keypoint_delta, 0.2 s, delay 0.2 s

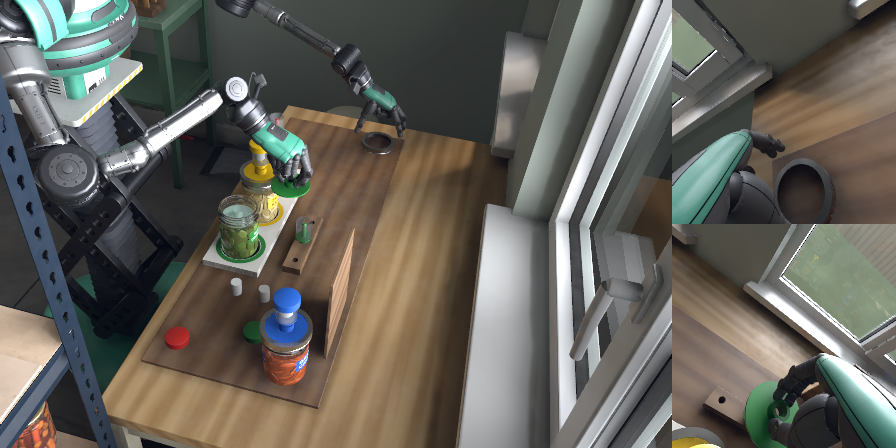R -43 781 1038, 7 100 -1, 96 -7 -28, 18, tips 15 31 124, 24 64 125, 6 65 125, -10 43 56, -22 41 51. L 180 906 1442, 0 100 0, -100 0 0, 96, tips 15 12 123, 24 -105 124, 6 -106 126, -10 -40 66, -22 -39 59. Base. Camera 963, 5 65 75, 100 -7 0

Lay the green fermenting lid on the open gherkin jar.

R416499464510500497478502496t501517495i498492497m499492497r500500500l500500500 L500500500t500500500i500500500m500500500r500500500l500500500 B500500500
